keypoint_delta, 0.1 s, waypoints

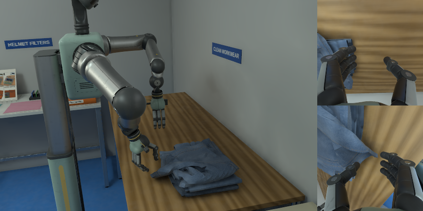R -70 661 1165, 36 92 14, -78 38 -50, 49, tips 0 -34 145, 23 33 147, 0 33 147, -23 33 147. L -27 593 1473, 0 100 0, -9 0 100, 67, tips 0 43 145, 23 -42 147, 0 -41 147, -23 -41 147. Base. Camera 1558, -1 32 95, 100 5 0

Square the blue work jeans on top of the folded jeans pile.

R503504496496497517505500492t500498500i500502500m500502500r500502500 L501500501501500495500500504t500500500i500501500m500501500r500501500 B500500500
